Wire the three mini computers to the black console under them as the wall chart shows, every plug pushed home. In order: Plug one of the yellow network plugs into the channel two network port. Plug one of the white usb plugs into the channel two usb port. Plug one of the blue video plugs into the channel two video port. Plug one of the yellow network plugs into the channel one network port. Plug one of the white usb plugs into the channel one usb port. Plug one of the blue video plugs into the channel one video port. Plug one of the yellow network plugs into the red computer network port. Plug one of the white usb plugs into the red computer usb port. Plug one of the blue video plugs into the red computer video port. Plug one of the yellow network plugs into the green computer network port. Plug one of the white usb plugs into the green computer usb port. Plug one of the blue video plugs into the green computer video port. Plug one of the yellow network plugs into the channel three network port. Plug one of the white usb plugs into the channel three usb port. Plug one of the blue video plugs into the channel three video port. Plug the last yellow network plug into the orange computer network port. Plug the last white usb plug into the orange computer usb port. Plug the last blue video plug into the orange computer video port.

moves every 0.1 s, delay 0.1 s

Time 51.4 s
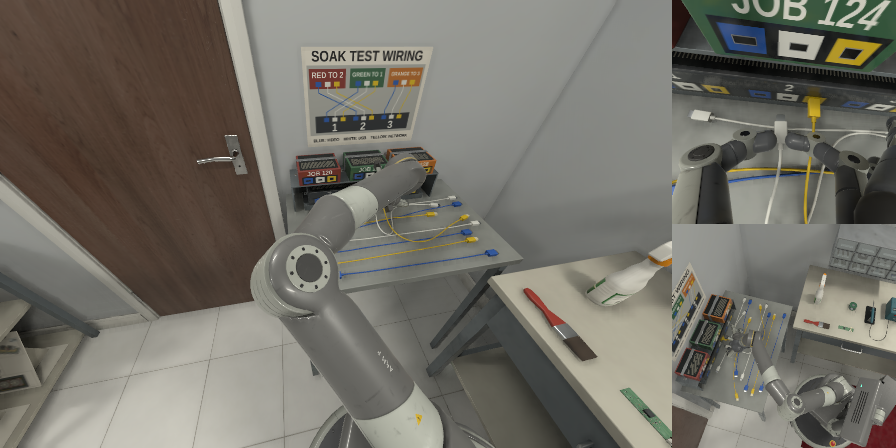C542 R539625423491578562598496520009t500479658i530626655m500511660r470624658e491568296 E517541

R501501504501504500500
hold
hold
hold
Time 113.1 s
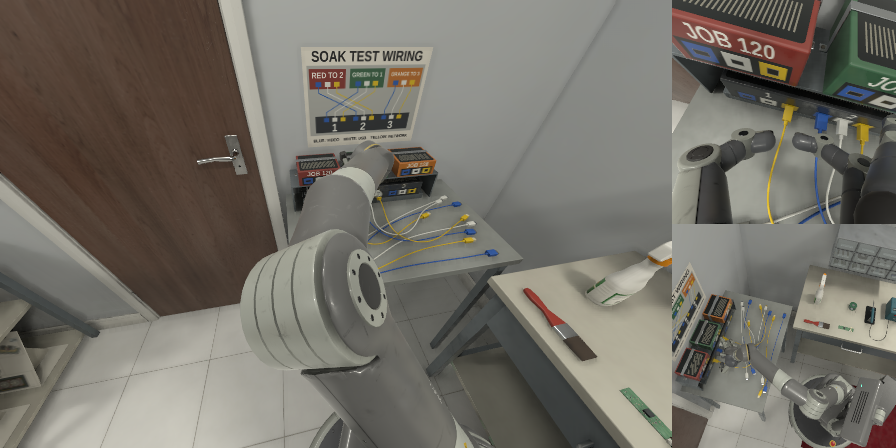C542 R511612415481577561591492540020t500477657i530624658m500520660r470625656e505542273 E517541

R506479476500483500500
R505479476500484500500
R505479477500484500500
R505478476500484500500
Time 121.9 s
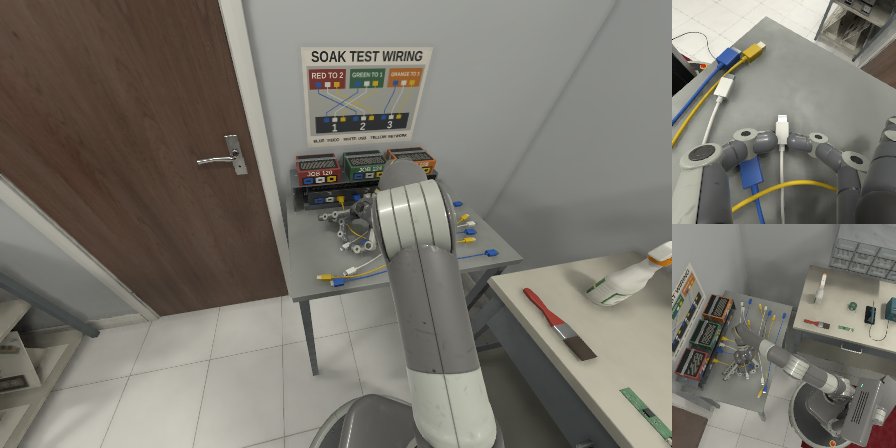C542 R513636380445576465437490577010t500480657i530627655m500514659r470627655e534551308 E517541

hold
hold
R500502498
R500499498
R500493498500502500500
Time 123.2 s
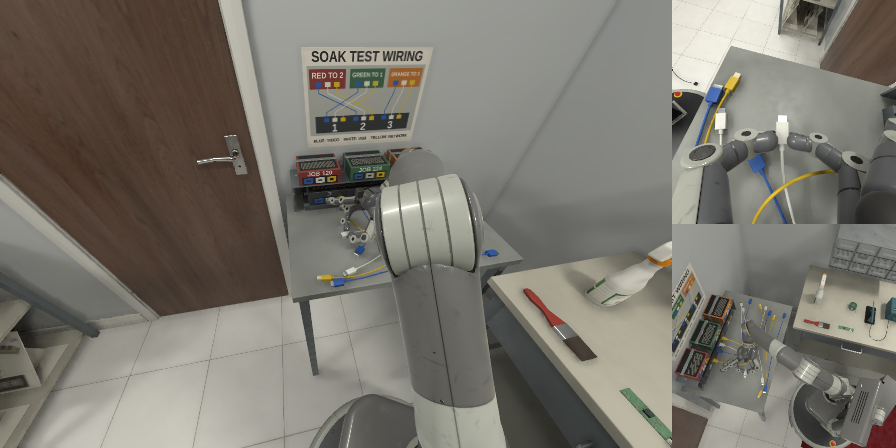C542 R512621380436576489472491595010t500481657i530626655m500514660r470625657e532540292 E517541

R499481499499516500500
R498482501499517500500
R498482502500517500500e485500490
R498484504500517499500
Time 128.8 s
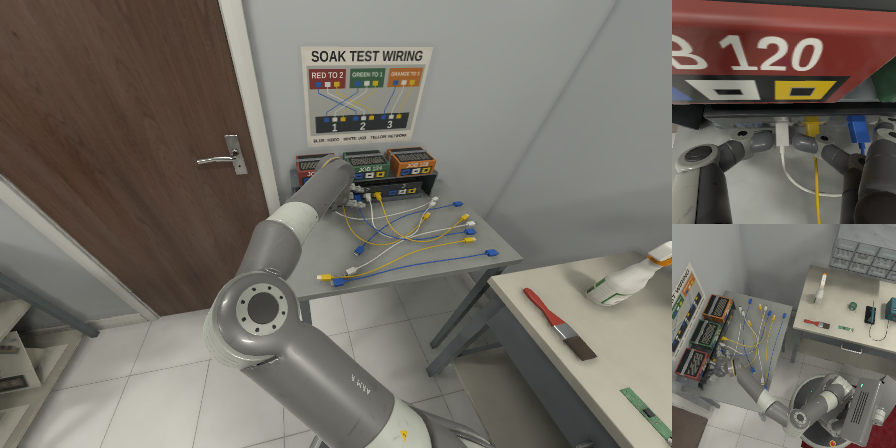C542 R500626426496577563599496511022t500476658i530622659m500521659r470622660e479571282 E517541

R501501498500499500500i500503497r500506494
Rm500503502r500506493
Ri500504496r500506493
Rm500502503r500505493
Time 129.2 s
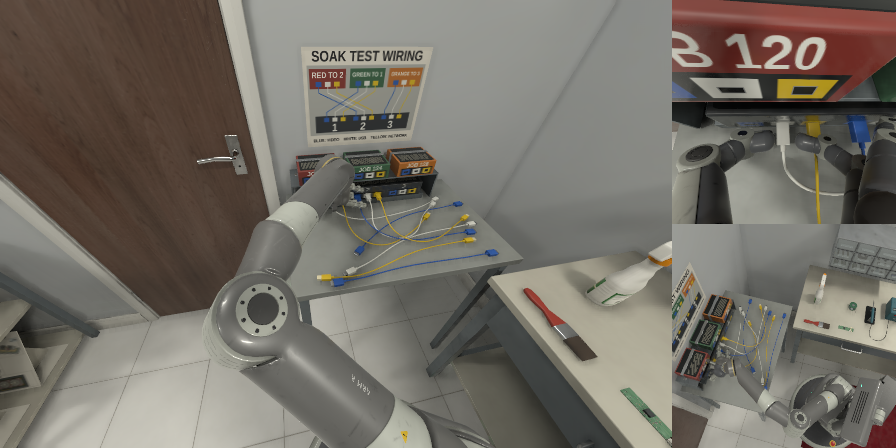C542 R500626425496577563599496512024t500477658i530622659m500524659r470624657e479570282 E517541

Rm500501503r500506493
R501499498i500505495r500507491
R502496497m500501502r500507490
R502491495500498500500m500500501r500503497
R503485491501497500500i500504496r500501499
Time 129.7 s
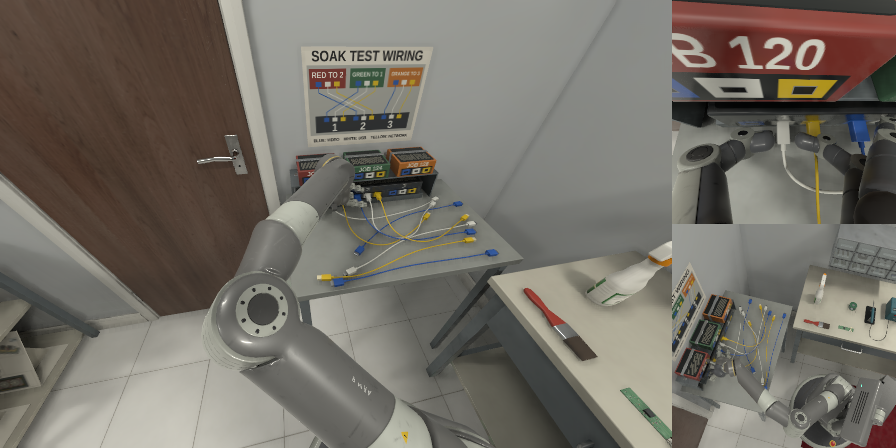C542 R500625425496578563599496512024t500477658i530623658m500524662r470627655e480570282 E517541

R504481486501493501500i500503497m500497499r500500501
R504479482500489500500m500497498
R505478478500486500500r500499501e514483499
R505478475500483500500i500503497e517481499
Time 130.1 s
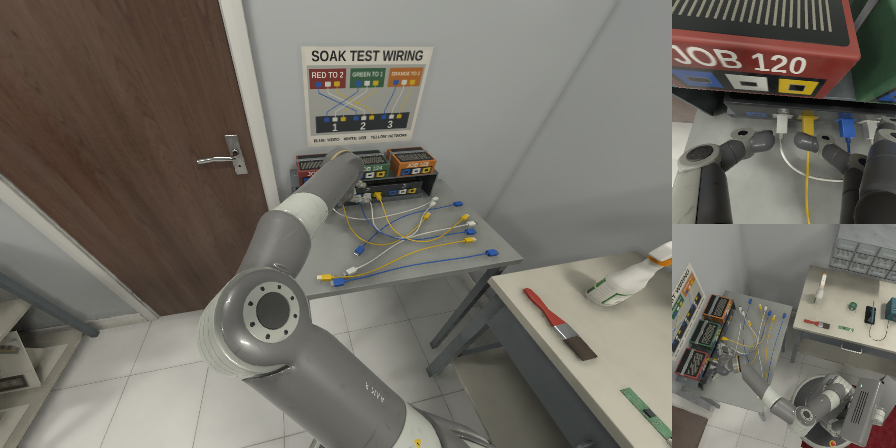C542 R501618420489577563597496522022t500477658i530623658m500522661r470626656e484561277 E517541

R507478475500482500500e522479500
R507477476500482500500
R506477476500482499500
R506477476500482499500
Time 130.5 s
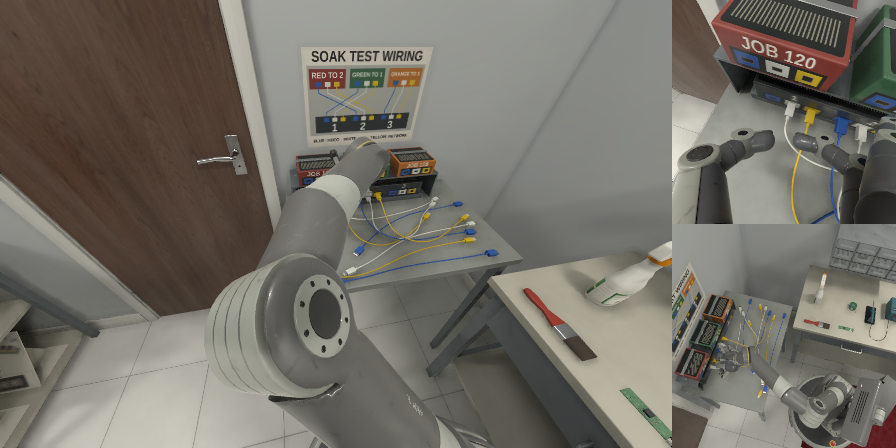C542 R503609410473577558588495547021t500477658i530623658m500521660r470625657e497546270 E517541

R507476476500482500500
R508475476500483500500
R509474477500483500500
R508473478500482500500
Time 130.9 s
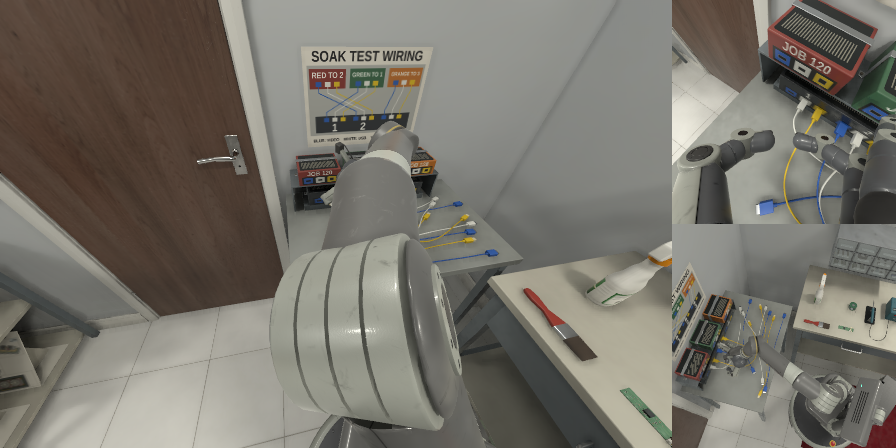C542 R505599400459577549572494569021t500477658i530623658m500521660r470625657e514535265 E517541

R510474478500482499500
R511474477500482499500
R512475478500482500500
R514478479500482500500
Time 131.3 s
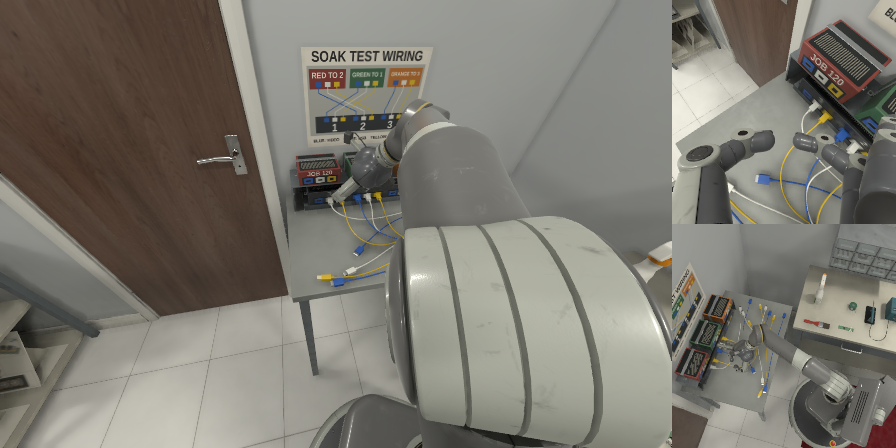C542 R509589391448577537550493586021t500477658i530623658m500521660r470625657e530529264 E517541

R516483479500482500500
R518489481500482500500
R520498485500482500500
R520508488500482500500i500503497
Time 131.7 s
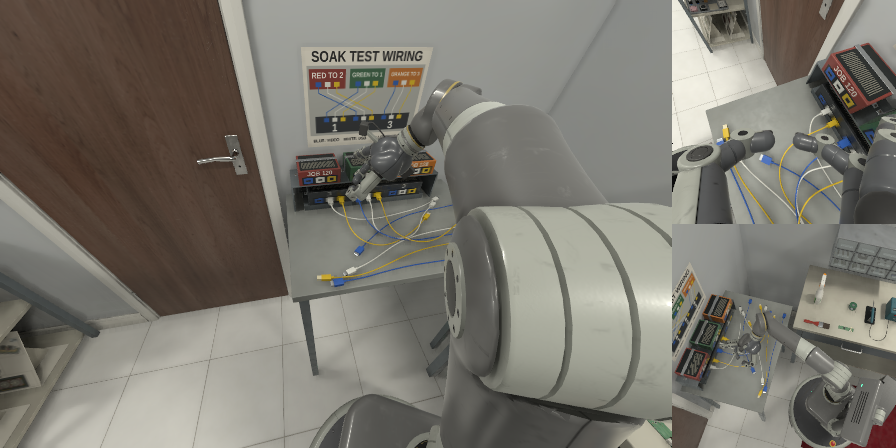C542 R516582382440577522524492597021t500477658i530623658m500521660r470625657e538528266 E517541

R517519493500482500500
R514526497499482500500
R511531500499483500500e486523552
R509531502500483500500
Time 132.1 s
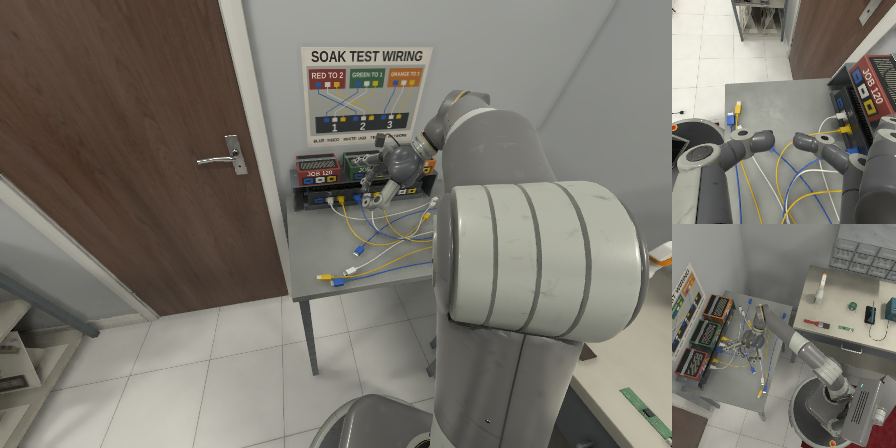C542 R523588379436577505496491600021t500477658i530623659m500521660r470625657e539531277 E517541

R506531502500482500500
R506532502500482501500
R505532502500482501500
R504531502500483500500
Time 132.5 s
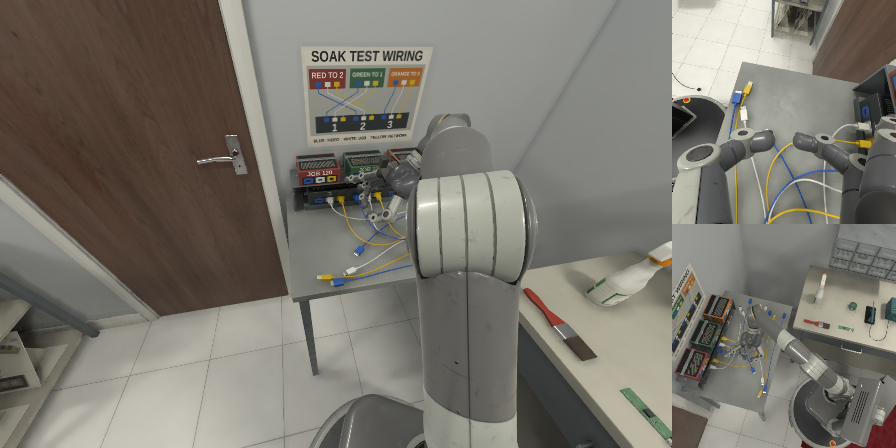C542 R526602379437576487469491595021t500477658i530623659m500521660r470625657e539538292 E517541

R503531502501483500500
R502531501501483500500e495529538
R502529501500484500500
R501527500500486500500
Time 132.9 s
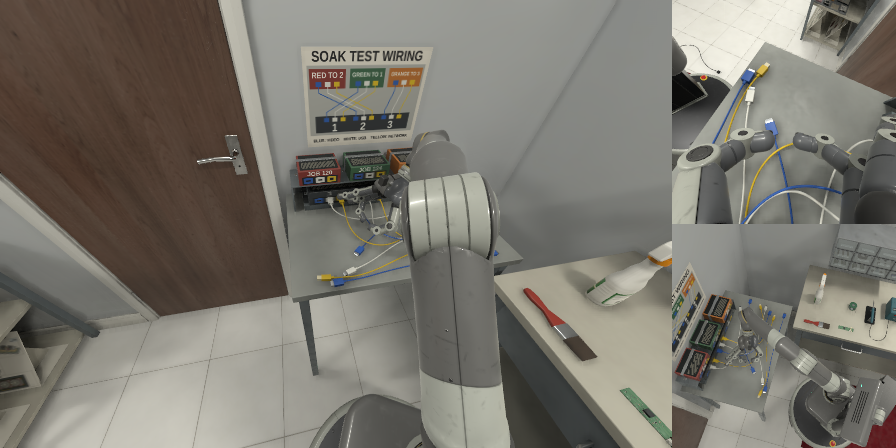C542 R527616381442576471445490583021t500477658i530623659m500521660r470625657e541546304 E517541

R502521500501489500500
R501515499501491500500
R501510499501494500500
R501507498500497500500
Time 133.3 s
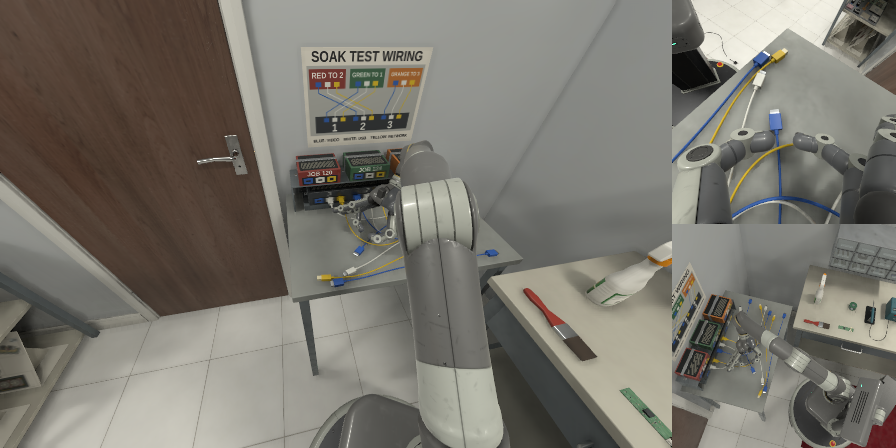C542 R527626381448576460430490571021t500477658i530623659m500521660r470625657e542551310 E517541

R501503498
hold
hold
hold
R499502496t500495500m500505500
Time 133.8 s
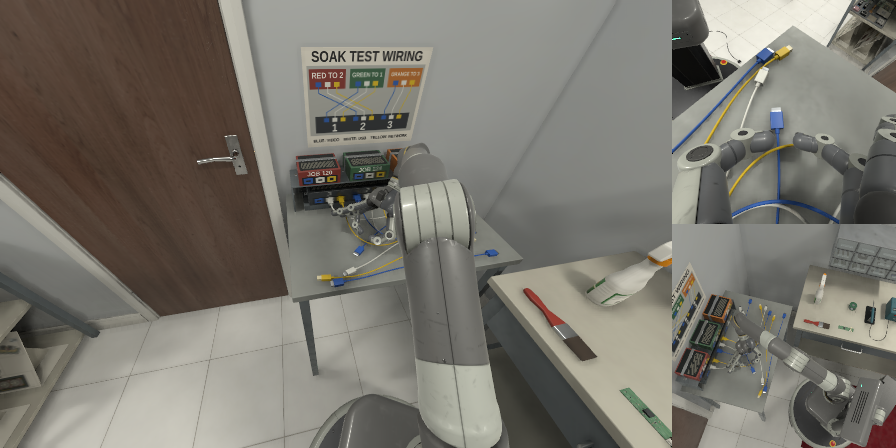C542 R527628381449576459428490569021t500477658i530623659m500521660r470625657e542552311 E517541

R497505492
R495509488
R494513486
R495513489501500500500
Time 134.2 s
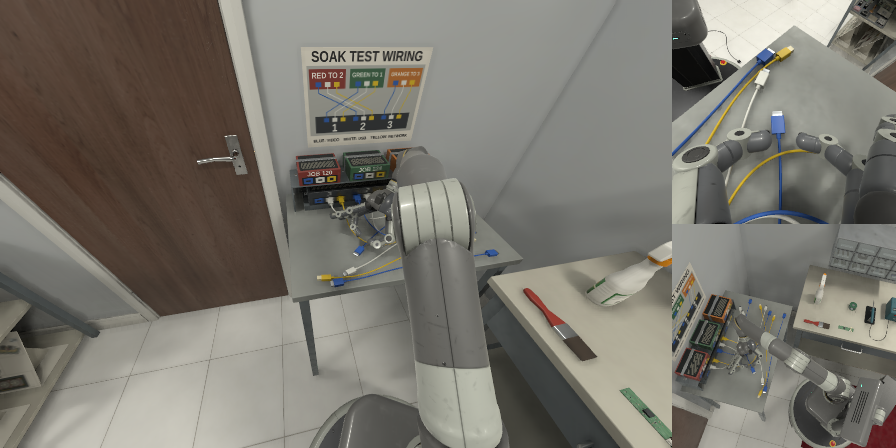C542 R525630378449576459429490569030t500473658i530623659m500525660r470625657e541551310 E517541

R498511494e486513510
R500510497e488515513
R500510498
R502506498
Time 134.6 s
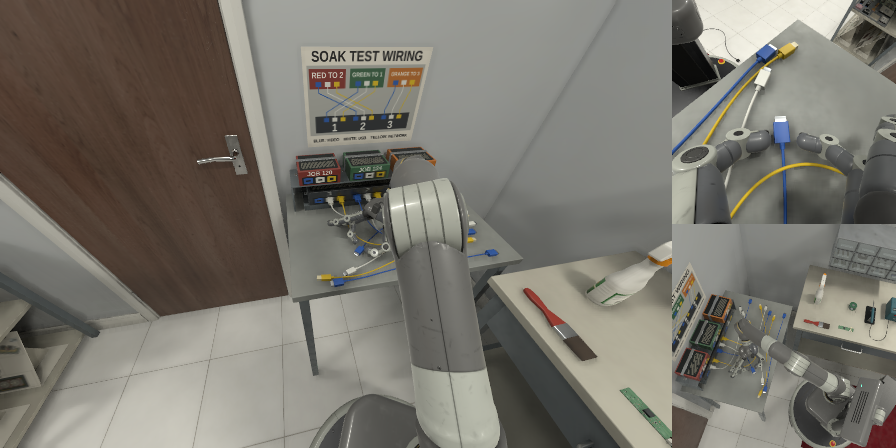C542 R524636375449576459429489569031t500472658i530623659m500526660r470625657e538551309 E517541

R502505499
hold
Rt500498502
Rr500499501
hold
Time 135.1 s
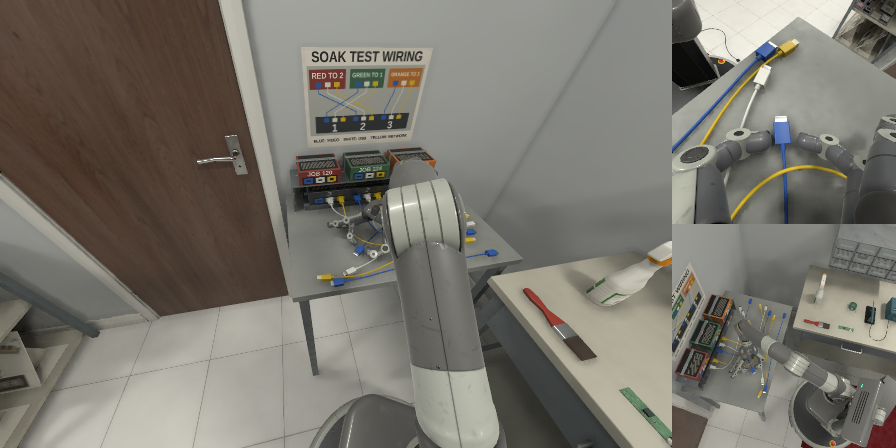C542 R524636376450576459429490569030t500472657i530623659m500526660r470625657e537551309 E517541

Rt500504502i500502498m500496500r500500499
Rt500504501m500495500
Rt500504501m500495500
Rt500503501m500495500r500501499
Rm500495500
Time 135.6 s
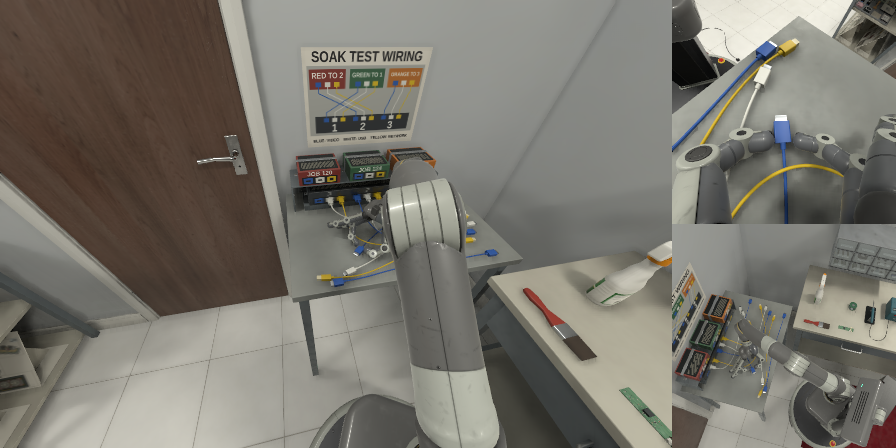C542 R524636376450576460429489569022t500476657i530622659m500521660r470623658e537551309 E517541

Rt500502501m500495500
Rt500503501m500498500
Rt500502499i500502498m500494497
Rt500509495i500499501m500483490r500498501
Rt500516491i500495504m500473482r500495505
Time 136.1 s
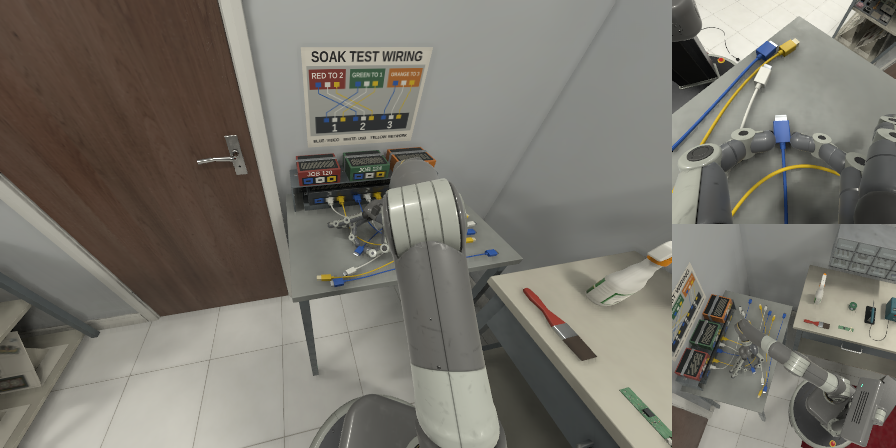C542 R524636376449576460429489569017t500478657i530622660m500518660r470623659e537551309 E517541

Rt500518490i500493506m500471481r500491507
Ri500492506m500472482r500489508
Ri500492506r500492506
Rt500519490i500493505r500492506
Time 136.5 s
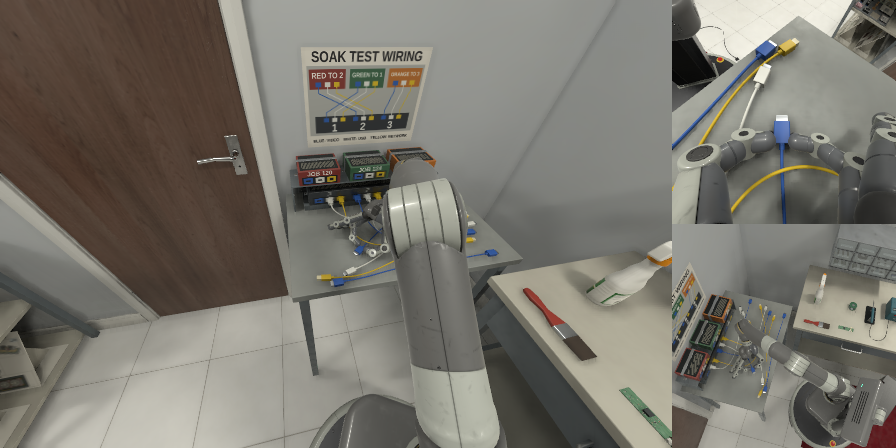C542 R524636376449576460429488569014t500478657i530615665m500515659r470620661e537551309 E517541

Ri500494504m500472482
Ri500508494r500506495
Ri500511492r500511490
Ri500511491m500471481r500514486
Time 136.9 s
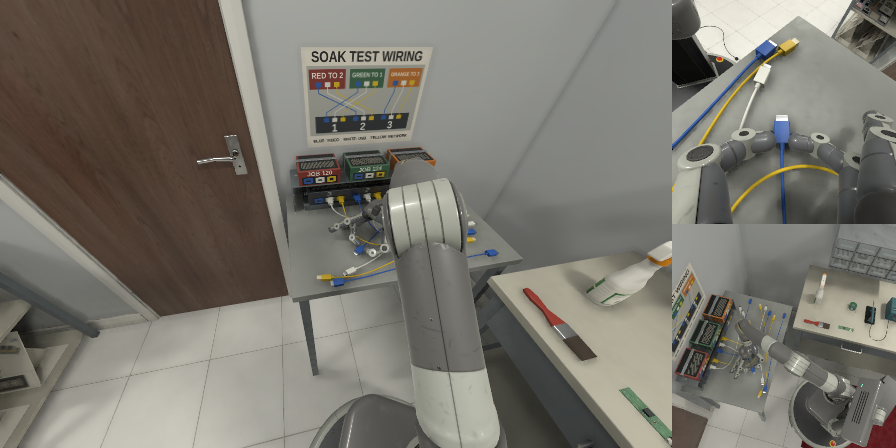C542 R524636376449576460429488569014t500478657i530613667m500516659r470622659e537551309 E517541

Ri500508493r500506494
Ri500506494r500498502
Ri500506495r500495505
Ri500506494r500495505
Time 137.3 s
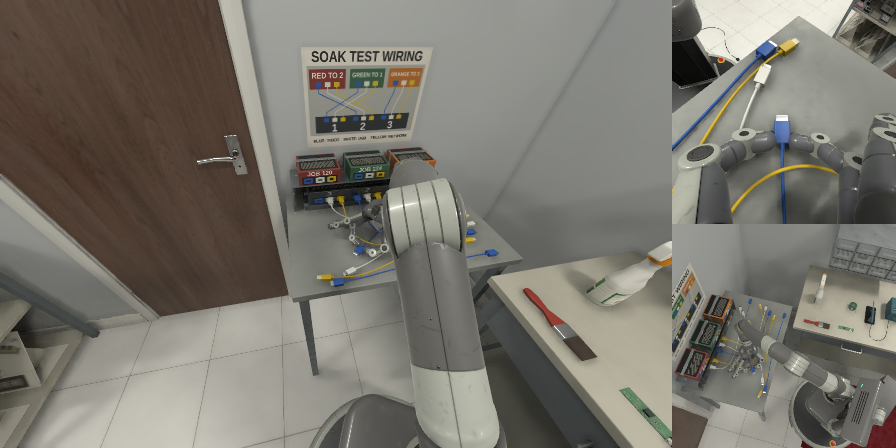C542 R524636376450576460429489569014t500478657i530618662m500516659r470630652e537551309 E517541

hold
hold
hold
R500502498
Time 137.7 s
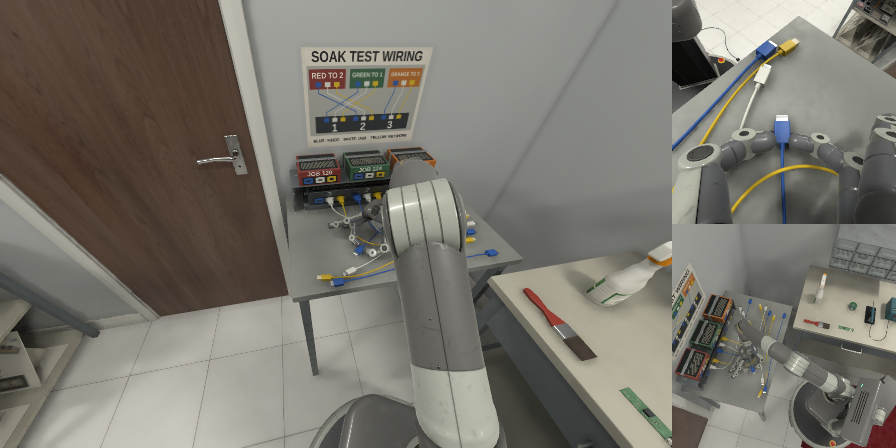C542 R524636376450576460429489569014t500478657i530619662m500516659r470626656e537551309 E517541

R500499498500500500500
R500493498500502500500
R500484498500506500500
R501476497500510500500
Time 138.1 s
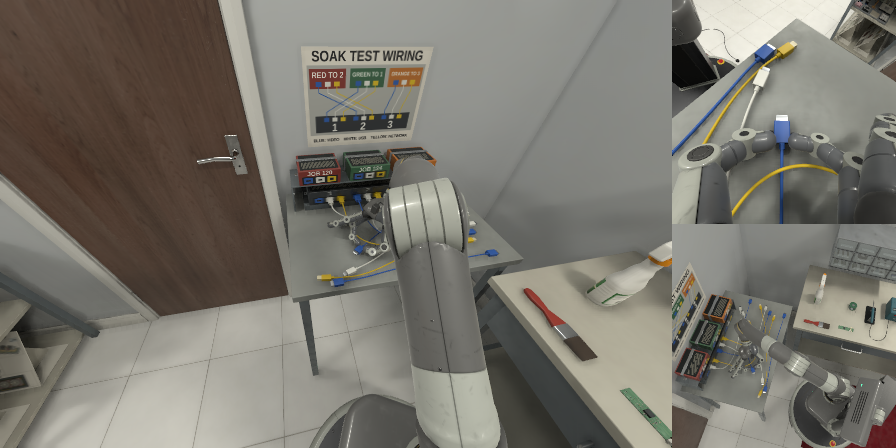C542 R524634375449576461430490571014t500478658i530619662m500515659r470625656e538550308 E517541

R499473496500513500500
R498471495500515500500
R497470495500516500500e489494488
R496470494500517500500e487493486
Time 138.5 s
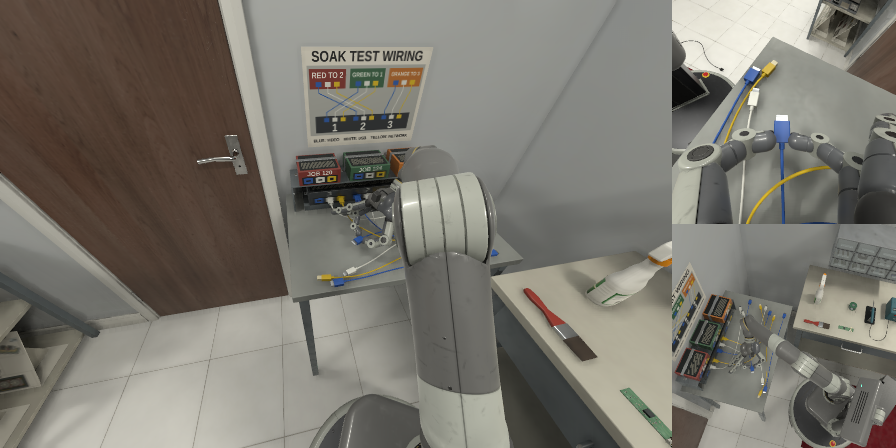C542 R523622375442577472447490584014t500478658i530619662m500515659r470625656e538543299 E517541

R494471493499517500500
R494471492499517500500
R494472491500517500500
R492472490500517500500
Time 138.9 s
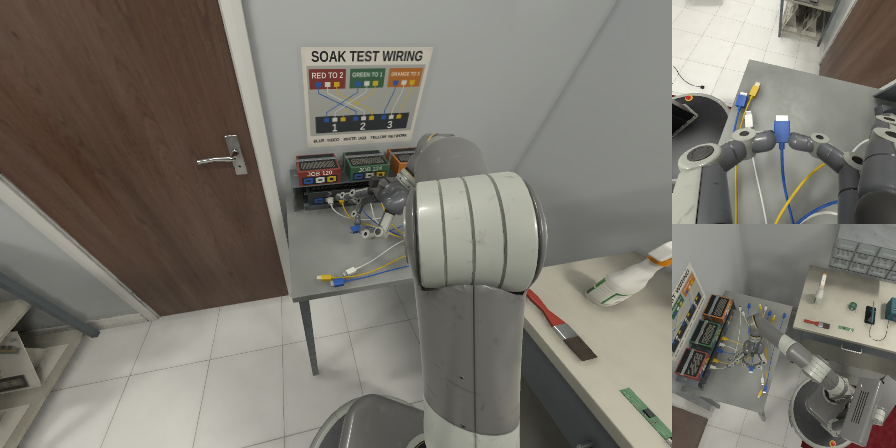C542 R519609372437577488471491595014t500478658i530619662m500515660r470625656e537536286 E517541

R490473489500517500500
R487478487500517499500
R484483486500517499500
R483491487500517500500
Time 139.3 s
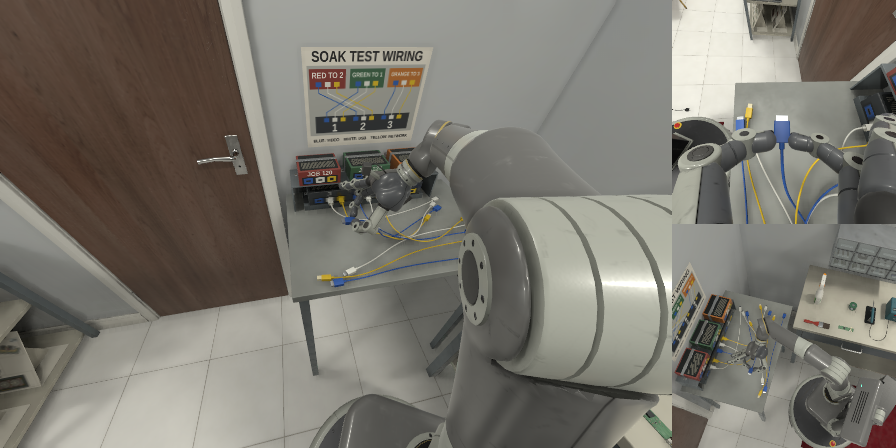C542 R514598368436577505497492600014t500478658i530619662m500515660r470625656e541528267 E517541

R482500489500517500500
R482509494499517500500
R483516500499518500500
R485520507500518500500
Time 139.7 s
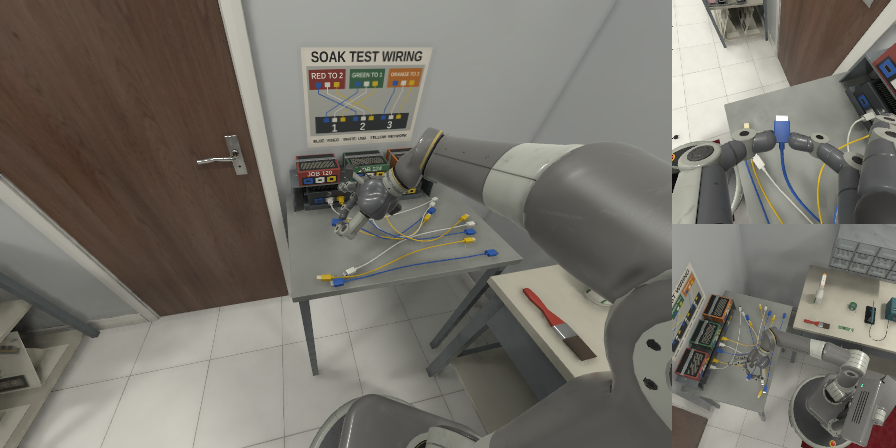C542 R505600367439577520523494597014t500478658i530619662m500515660r470625656e556525252 E517541

R488520512501518500500
R490519517500518499500
R492518520500518499500
R493516522500518500500e449504522
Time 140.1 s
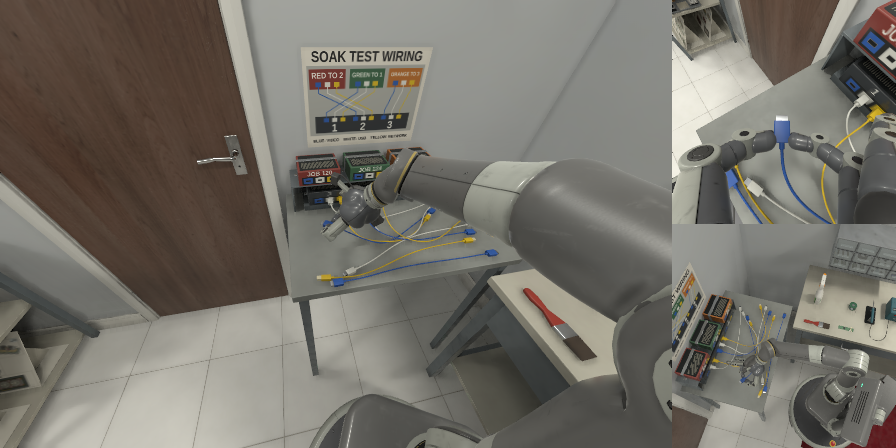C542 R500608374447577535549494587014t500478658i530619662m500515660r470625656e556525252 E517541

R494515523500518500500e443506524
R493513524501517499500e439508523
R494512525501518499500e436512523
R495512525501518500500e434516524
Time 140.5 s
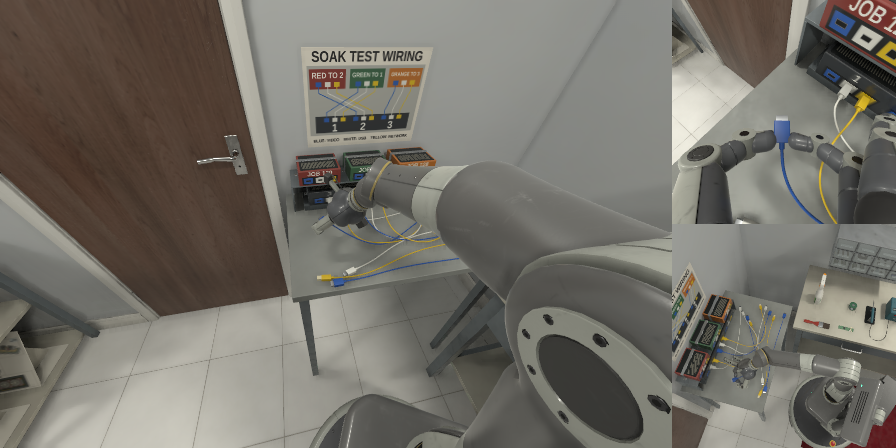C542 R497615386457577547570495571014t500478658i530619662m500515660r470625656e544526256 E517541

R495512526501518500500e433520525
R495511526501518500500
R494511526500517499500
R495511526500517499500
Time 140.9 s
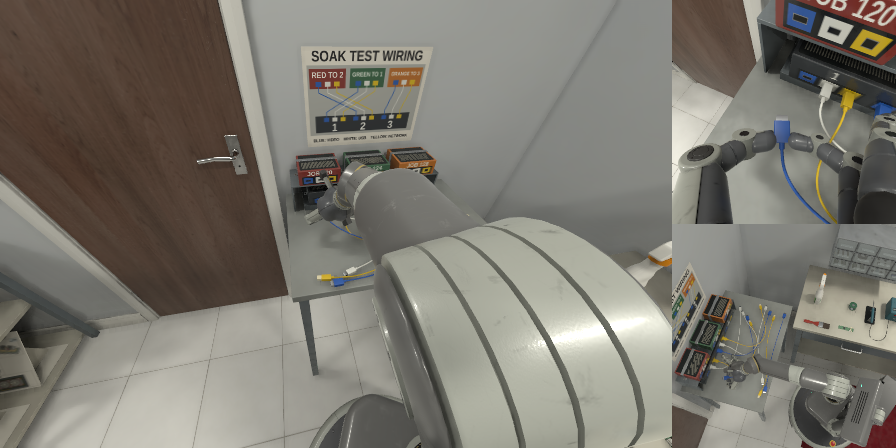C542 R494620399471577556587496550014t500478658i530619662m500515660r470625656e526530262 E517541

R496511526501517500500
R496510524501516500500
R497509521501515500500
R497507516501512500500
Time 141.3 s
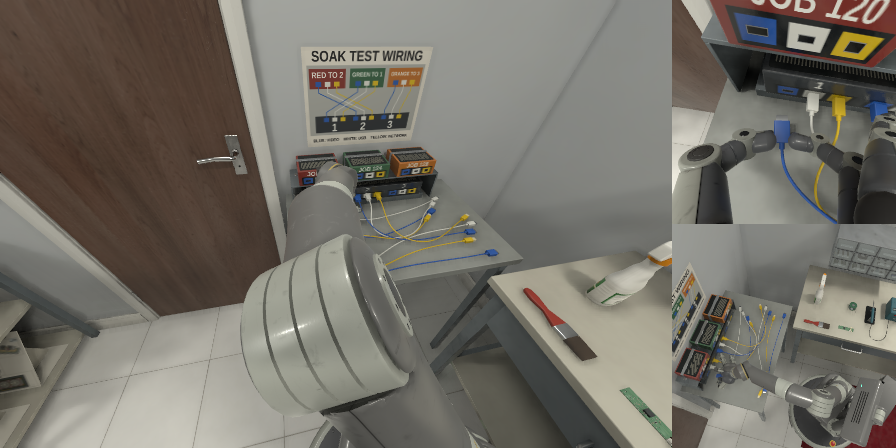C542 R492624411486578561596497527014t500478658i530619662m500515660r470625656e506540268 E517541

R498504512501509500500
R499502507501505500500
R500501503501503499500
R501500501
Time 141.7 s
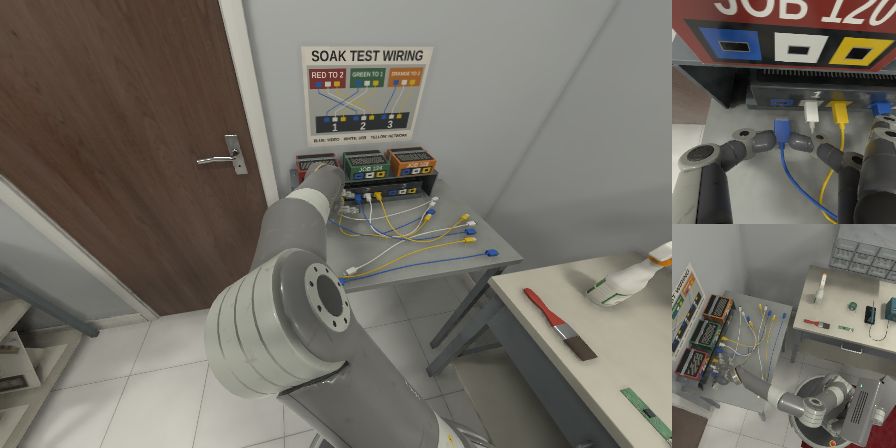C542 R491626416493578563599497515014t500478658i530619662m500515660r470625656e495548272 E517541

R500499499
hold
hold
hold
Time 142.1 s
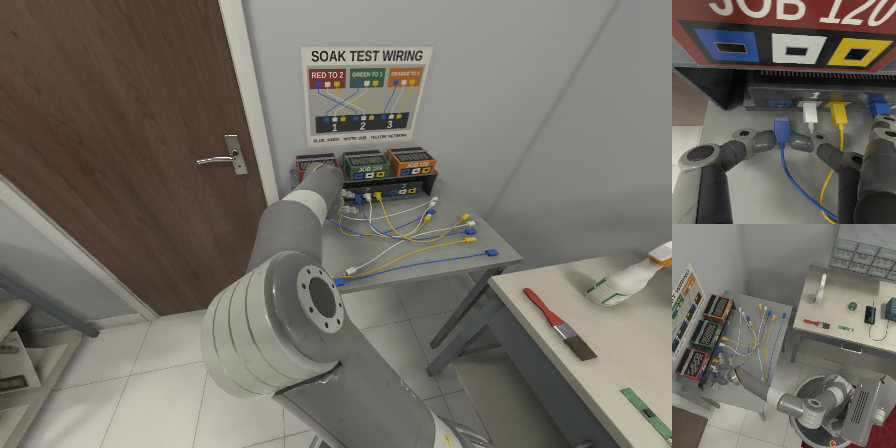C542 R491627417494577563599496514014t500478658i530619662m500515660r470625656e494550272 E517541

hold
hold
R500498498
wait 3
R500498500
R500498503
R499499506500501501500
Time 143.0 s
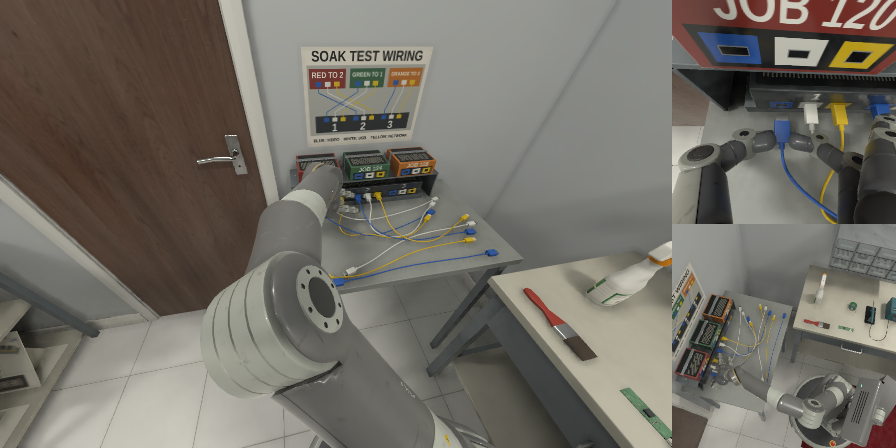C542 R491626417494577563599496514014t500478658i530619662m500515660r470625656e494550272 E517541

R498500507
R499499506
R499498505
R500498503
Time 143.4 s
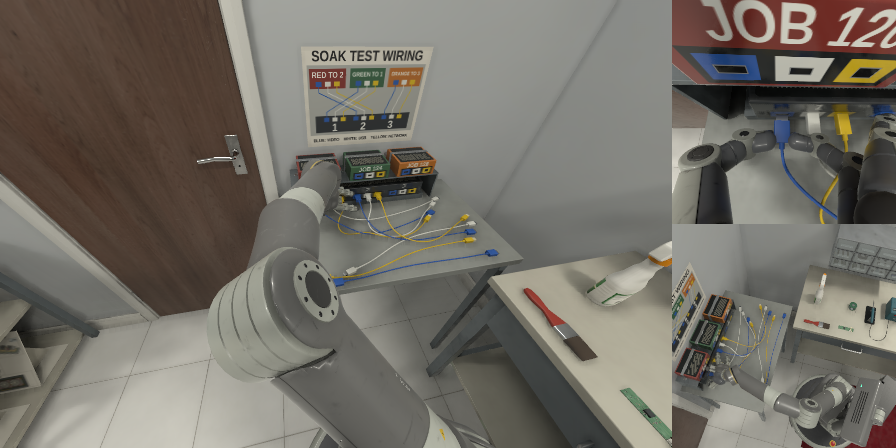C542 R490626421494578563599497513014t500478658i530619662m500515660r470625656e493552276 E517541

hold
R501499500501500500500
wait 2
R500499501
R500499503
R499500505
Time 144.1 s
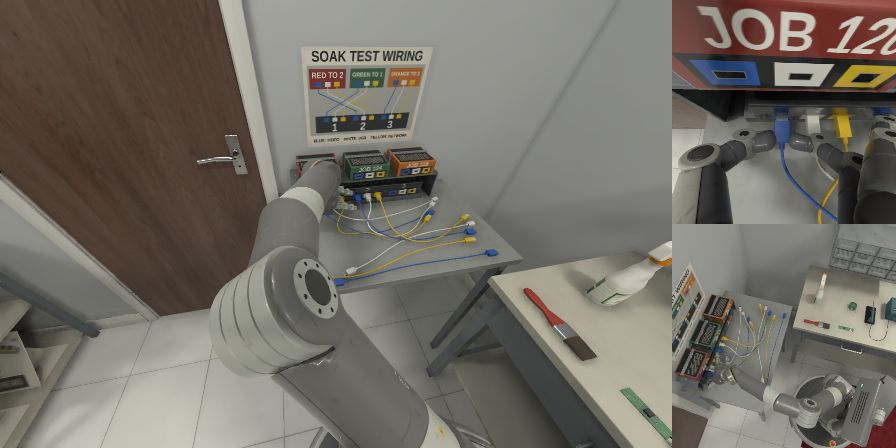C542 R490626422494578563599497513014t500478658i530619662m500515659r470625656e493553277 E517541

R499500507
R499501507
R499501506
Ri500506494
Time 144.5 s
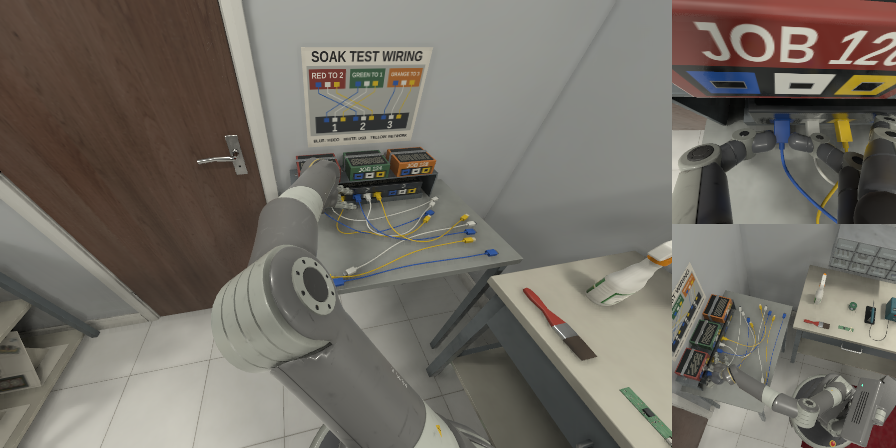C542 R490626423495578563599497513014t500478658i530620661m500515659r470625656e492554278 E517541

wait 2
Rt500510495i500502498m500484491
R500500503t500500501i500500501m500499500
R500500501t500498500m500501500
R501499500t500497500m500502500
R501499499t500496499i500502499m500503500
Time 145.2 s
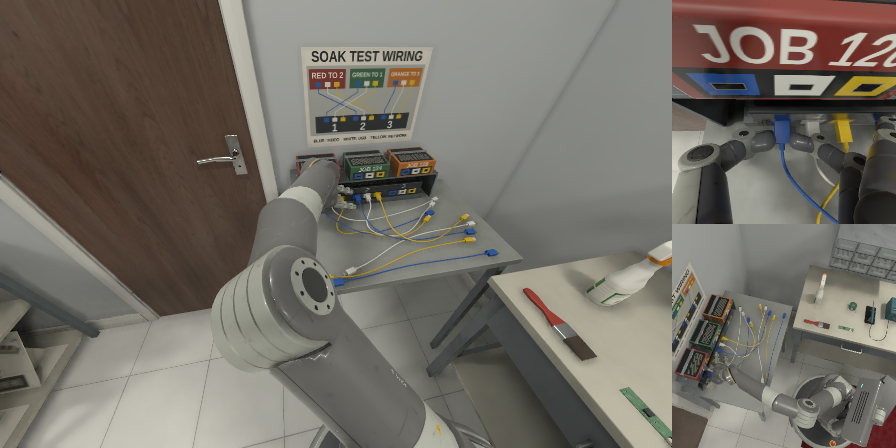C542 R489626423495577563599497512016t500477658i530620661m500516659r470625656e492554278 E517541

R501499498t500496500m500506501
Ri500502498m500507501
Rt500500501i500502498m500507501
Rm500506501
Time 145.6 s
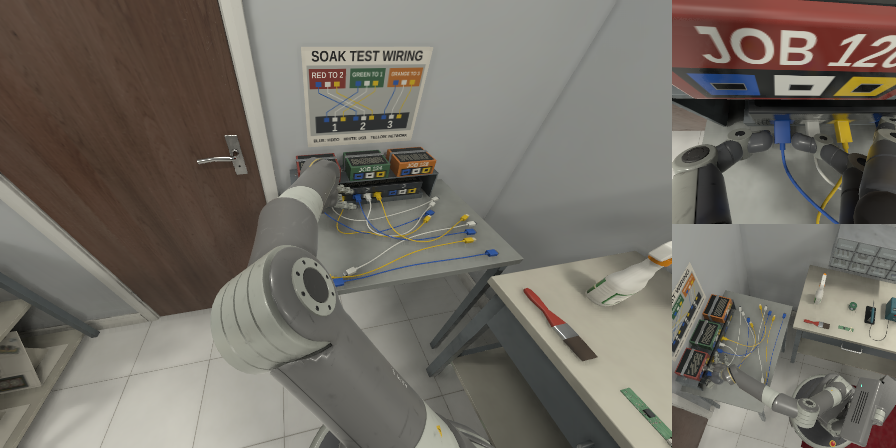C542 R490626423495577563599497513023t500473657i530622660m500520659r470625656e492553278 E517541

Ri500503497m500506502
Rt500501500i500504497
R501498498i500504496
R502495497i500504496
